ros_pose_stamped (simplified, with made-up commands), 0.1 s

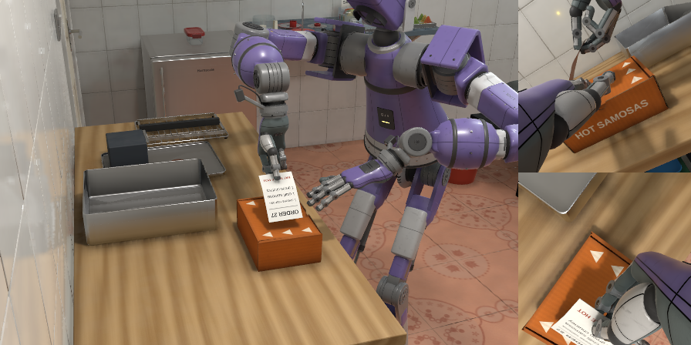R 611 36 164, 45 65 -61, -36 -50 -79, 0, tips 15 39 124, 24 52 125, 6 51 125, -10 41 60. L 488 143 69, 19 -22 -96, -84 47 -28, 30, tips 63 -99 77, 26 -141 100, 5 -146 110, -17 -134 108. Base. Camera 1574 794 752, -69 -58 -43, -64 77 0
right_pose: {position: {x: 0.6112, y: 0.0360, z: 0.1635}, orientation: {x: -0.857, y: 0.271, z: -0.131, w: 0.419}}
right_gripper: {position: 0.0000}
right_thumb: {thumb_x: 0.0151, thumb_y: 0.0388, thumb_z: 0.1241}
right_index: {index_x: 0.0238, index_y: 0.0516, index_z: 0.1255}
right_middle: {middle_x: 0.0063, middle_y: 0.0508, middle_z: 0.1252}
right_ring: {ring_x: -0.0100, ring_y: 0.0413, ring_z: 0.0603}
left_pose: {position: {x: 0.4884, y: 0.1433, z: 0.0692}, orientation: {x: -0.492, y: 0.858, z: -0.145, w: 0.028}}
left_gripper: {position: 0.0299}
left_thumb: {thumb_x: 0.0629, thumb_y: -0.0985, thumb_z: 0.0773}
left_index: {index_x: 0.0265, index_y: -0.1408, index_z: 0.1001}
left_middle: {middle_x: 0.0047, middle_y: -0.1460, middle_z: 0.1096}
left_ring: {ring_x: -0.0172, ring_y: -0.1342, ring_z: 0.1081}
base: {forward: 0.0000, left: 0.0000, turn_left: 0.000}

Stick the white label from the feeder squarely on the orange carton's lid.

right_pose: {position: {x: 0.6113, y: 0.0360, z: 0.1636}, orientation: {x: -0.857, y: 0.271, z: -0.131, w: 0.419}}
right_thumb: {thumb_x: 0.0151, thumb_y: 0.0427, thumb_z: 0.1229}
right_index: {index_x: 0.0235, index_y: 0.0502, index_z: 0.1250}
right_middle: {middle_x: 0.0061, middle_y: 0.0490, middle_z: 0.1242}
right_ring: {ring_x: -0.0100, ring_y: 0.0413, ring_z: 0.0602}
left_gripper: {position: 0.0291}
left_thumb: {thumb_x: 0.0559, thumb_y: -0.1035, thumb_z: 0.0743}
left_index: {index_x: 0.0264, index_y: -0.1430, index_z: 0.0966}
left_middle: {middle_x: 0.0047, middle_y: -0.1530, middle_z: 0.1016}
left_ring: {ring_x: -0.0172, ring_y: -0.1442, ring_z: 0.0981}
base: {forward: 0.0000, left: 0.0001, turn_left: 0.000}
